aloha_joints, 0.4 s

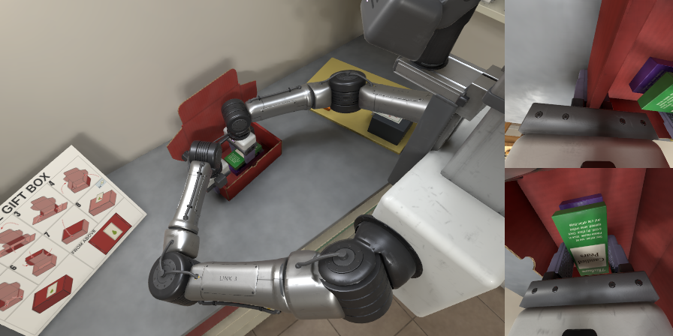R joints 73 -2 -81 67 70 -92 -27, 550 96 55, 0 0 -100, 100 7 0, 55. L joints 57 43 -65 100 67 -95 56, 519 232 29, 0 0 -100, 9 -100 0, 9. Torso joints 459. Base. Camera 20 410 880, 46 -30 -83, -64 -76 -8
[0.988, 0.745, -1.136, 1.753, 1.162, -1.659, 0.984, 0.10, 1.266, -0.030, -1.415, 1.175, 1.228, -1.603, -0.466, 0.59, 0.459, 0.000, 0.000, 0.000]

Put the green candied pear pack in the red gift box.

[0.988, 0.746, -1.135, 1.753, 1.163, -1.658, 0.982, 0.00, 1.241, -0.031, -1.426, 1.160, 1.207, -1.576, -0.475, 0.48, 0.459, 0.000, 0.000, 0.000]
